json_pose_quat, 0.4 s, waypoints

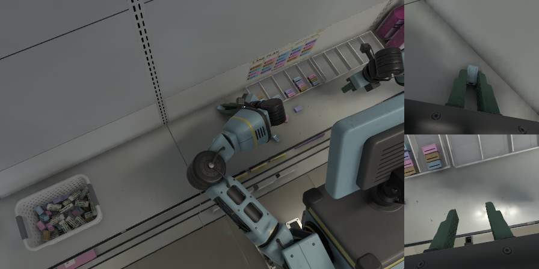R 437 -239 1092, 17 0 -99, 1 -100 0, 44. L 580 181 1019, 60 48 -64, 63 -78 0, 16. Base. Camera 177 485 2136, 30 -16 -94, -44 -90 1
{"right": {"position": [0.437, -0.239, 1.092], "rotation": [0.001, -0.996, -0.007, -0.084], "gripper": 0.044}, "left": {"position": [0.580, 0.181, 1.019], "rotation": [0.140, -0.853, -0.302, -0.402], "gripper": 0.016}, "base": [0.000, 0.000, 0.000]}

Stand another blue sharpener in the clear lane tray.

{"left": {"position": [0.568, 0.188, 1.041], "gripper": 0.012}}
